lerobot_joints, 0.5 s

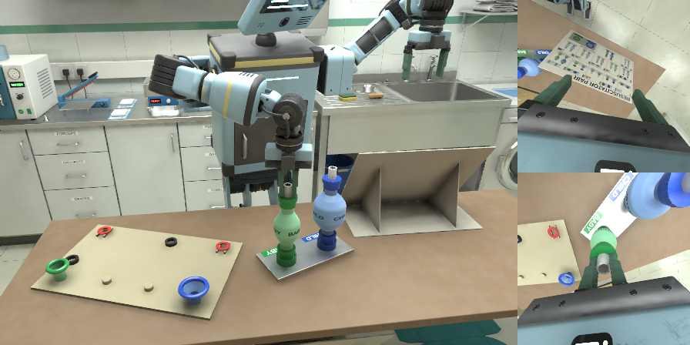R joints 120 21 -112 85 109 -77 82, 504 -101 236, 0 0 -100, 40 92 0, 21. L joints 8 130 22 104 133 -95 25, 339 391 462, 0 0 -100, 0 100 0, 110. Torso joints 504. Base. Camera 1298 -424 700, -86 27 -43, 30 95 -1
{"right_j1.pos": 120.0, "right_j2.pos": 20.9, "right_j3.pos": -112.1, "right_j4.pos": 85.4, "right_j5.pos": 109.3, "right_j6.pos": -77.1, "right_j7.pos": 82.2, "right_grip.pos": 19, "left_j1.pos": 7.9, "left_j2.pos": 129.6, "left_j3.pos": 22.3, "left_j4.pos": 104.5, "left_j5.pos": 132.8, "left_j6.pos": -94.6, "left_j7.pos": 25.4, "left_grip.pos": 100, "t1.pos": 504.4, "forward.pos": 0.0, "left.pos": 0.0, "turn_left.pos": 0.0}

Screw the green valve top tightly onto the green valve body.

{"right_j1.pos": 122.8, "right_j2.pos": 19.8, "right_j3.pos": -116.8, "right_j4.pos": 85.6, "right_j5.pos": 113.0, "right_j6.pos": -73.9, "right_j7.pos": 129.0, "right_grip.pos": 29, "left_j1.pos": 7.8, "left_j2.pos": 129.6, "left_j3.pos": 22.3, "left_j4.pos": 104.4, "left_j5.pos": 132.8, "left_j6.pos": -94.6, "left_j7.pos": 25.3, "left_grip.pos": 100, "t1.pos": 504.3, "forward.pos": -0.1, "left.pos": -0.1, "turn_left.pos": 0.0}
